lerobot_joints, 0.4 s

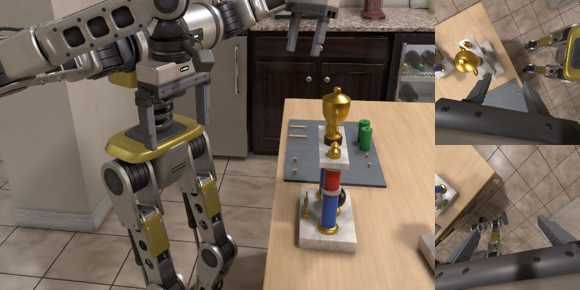R joints 115 66 -90 104 -74 109 -139, 393 -320 366, 0 0 -100, 0 -100 0, 110. L joints 117 41 -86 104 -57 92 -31, 376 100 409, -3 -26 -97, -99 17 -1, 60. Torso joints 464. Camera 886 -790 668, -59 68 -44, 76 65 -3
{"right_j1.pos": 114.6, "right_j2.pos": 65.7, "right_j3.pos": -89.9, "right_j4.pos": 104.4, "right_j5.pos": -73.9, "right_j6.pos": 109.0, "right_j7.pos": -138.5, "right_grip.pos": 100, "left_j1.pos": 116.7, "left_j2.pos": 40.9, "left_j3.pos": -85.7, "left_j4.pos": 104.3, "left_j5.pos": -56.9, "left_j6.pos": 92.2, "left_j7.pos": -31.0, "left_grip.pos": 54, "t1.pos": 464.0}

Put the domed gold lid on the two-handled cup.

{"right_j1.pos": 114.6, "right_j2.pos": 65.7, "right_j3.pos": -89.9, "right_j4.pos": 104.5, "right_j5.pos": -73.9, "right_j6.pos": 109.0, "right_j7.pos": -138.4, "right_grip.pos": 100, "left_j1.pos": 117.3, "left_j2.pos": 42.8, "left_j3.pos": -84.8, "left_j4.pos": 107.3, "left_j5.pos": -55.6, "left_j6.pos": 92.6, "left_j7.pos": -29.4, "left_grip.pos": 54, "t1.pos": 464.0}
